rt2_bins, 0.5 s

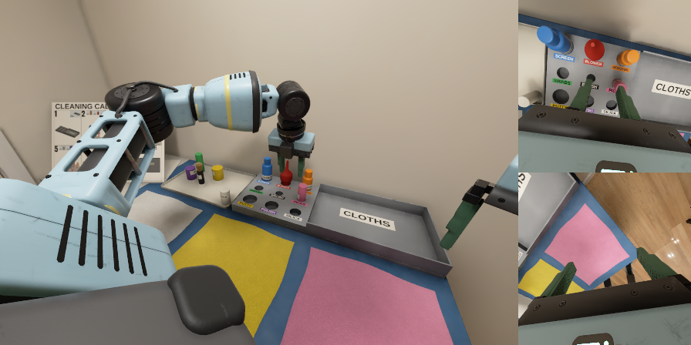R 498 19 203, 0 0 -100, 0 -100 0, 110. L 558 437 124, 22 12 -97, 49 -87 0, 44. Base. Head 55 30. Camera 190 74 407, 50 71 -50, 82 -57 0

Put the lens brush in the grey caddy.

0 128 128 128 128 128 128 0 85 191 129 135 115 127 153 128 128 128 128 128
